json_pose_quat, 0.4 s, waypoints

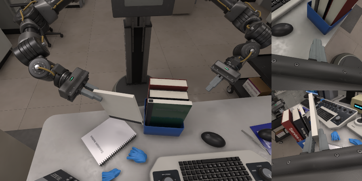R 687 -234 251, 41 87 -29, 90 -44 -4, 12. L 620 236 155, 35 -66 -67, -89 -46 0, 0. Camera 1016 -153 666, -63 8 -77, 12 99 1
{"right": {"position": [0.687, -0.234, 0.251], "rotation": [0.331, -0.688, -0.415, -0.495], "gripper": 0.012}, "left": {"position": [0.620, 0.236, 0.155], "rotation": [0.209, 0.781, -0.474, 0.349], "gripper": 0.000}}

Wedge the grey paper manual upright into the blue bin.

{"right": {"position": [0.740, -0.085, 0.254], "rotation": [0.342, -0.688, -0.520, -0.374], "gripper": 0.000}}
